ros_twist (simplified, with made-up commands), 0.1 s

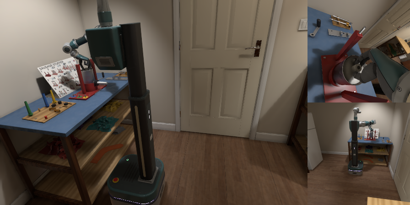R 533 -367 967, -2 0 -100, -67 -74 2, 20, tips 15 27 124, 24 63 125, 6 61 125, -10 43 56, -22 42 51. Base. Camera -514 967 1349, 29 -86 -43, -96 -29 -7

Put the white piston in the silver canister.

twist: {linear: {x: 0.000, y: 0.000, z: 0.000}, angular: {x: 0.00, y: 0.00, z: 0.00}}
gripper: {position: 0.028}
thumb: {thumb_x: 0.000, thumb_y: -0.028, thumb_z: 0.000}
index: {index_x: 0.000, index_y: 0.037, index_z: 0.000}
middle: {middle_x: 0.000, middle_y: 0.042, middle_z: 0.000}
ring: {ring_x: -0.001, ring_y: -0.005, ring_z: 0.020}
little: {little_x: -0.002, little_y: -0.004, little_z: 0.013}
cmd_vel: {linear: {x: 0.000, y: 0.000}, angular: {z: 0.00}}
